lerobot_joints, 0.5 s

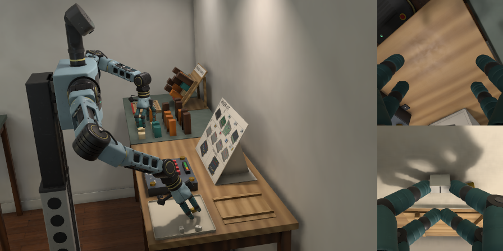R joints 4 78 -43 108 -140 35 134, 432 -388 31, 48 2 -88, -5 100 0, 17, tips 19 -16 130, 19 17 131, -19 7 127, -19 -6 127. L joints 86 91 -106 132 77 -75 -84, 329 332 156, 0 0 -100, 60 80 0, 80, tips 19 48 131, 19 -48 131, -19 -47 131, -19 47 131. Torso joints 831. Base. Camera 181 -1826 902, 16 93 -34, 98 -18 -4
{"right_j1.pos": 3.6, "right_j2.pos": 78.1, "right_j3.pos": -42.8, "right_j4.pos": 107.9, "right_j5.pos": -140.0, "right_j6.pos": 34.7, "right_j7.pos": 133.9, "right_grip.pos": 15, "right_thumb_x.pos": 18.7, "right_thumb_y.pos": -16.2, "right_thumb_z.pos": 130.3, "right_index_x.pos": 18.6, "right_index_y.pos": 16.6, "right_index_z.pos": 130.6, "right_middle_x.pos": -18.6, "right_middle_y.pos": 6.7, "right_middle_z.pos": 127.1, "right_ring_x.pos": -18.6, "right_ring_y.pos": -5.8, "right_ring_z.pos": 127.2, "left_j1.pos": 86.2, "left_j2.pos": 90.9, "left_j3.pos": -105.9, "left_j4.pos": 131.7, "left_j5.pos": 76.6, "left_j6.pos": -75.2, "left_j7.pos": -84.0, "left_grip.pos": 72, "left_thumb_x.pos": 18.7, "left_thumb_y.pos": 48.0, "left_thumb_z.pos": 131.1, "left_index_x.pos": 18.6, "left_index_y.pos": -48.3, "left_index_z.pos": 131.1, "left_middle_x.pos": -18.6, "left_middle_y.pos": -47.4, "left_middle_z.pos": 131.0, "left_ring_x.pos": -18.6, "left_ring_y.pos": 47.4, "left_ring_z.pos": 131.1, "t1.pos": 830.8, "forward.pos": 0.0, "left.pos": 0.0, "turn_left.pos": 0.0}

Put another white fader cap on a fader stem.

{"right_j1.pos": 5.5, "right_j2.pos": 84.8, "right_j3.pos": -41.3, "right_j4.pos": 122.3, "right_j5.pos": -133.5, "right_j6.pos": 38.4, "right_j7.pos": 124.7, "right_grip.pos": 2, "right_thumb_x.pos": 18.7, "right_thumb_y.pos": -5.6, "right_thumb_z.pos": 126.5, "right_index_x.pos": 18.6, "right_index_y.pos": 0.6, "right_index_z.pos": 124.3, "right_middle_x.pos": -18.6, "right_middle_y.pos": 1.3, "right_middle_z.pos": 124.2, "right_ring_x.pos": -18.6, "right_ring_y.pos": -1.3, "right_ring_z.pos": 124.3, "left_j1.pos": 86.2, "left_j2.pos": 90.9, "left_j3.pos": -105.9, "left_j4.pos": 131.7, "left_j5.pos": 76.6, "left_j6.pos": -75.2, "left_j7.pos": -84.0, "left_grip.pos": 72, "left_thumb_x.pos": 18.7, "left_thumb_y.pos": 48.3, "left_thumb_z.pos": 131.1, "left_index_x.pos": 18.6, "left_index_y.pos": -48.0, "left_index_z.pos": 130.7, "left_middle_x.pos": -18.6, "left_middle_y.pos": -47.8, "left_middle_z.pos": 131.0, "left_ring_x.pos": -18.6, "left_ring_y.pos": 47.8, "left_ring_z.pos": 131.1, "t1.pos": 830.7, "forward.pos": 0.1, "left.pos": -0.1, "turn_left.pos": 0.0}
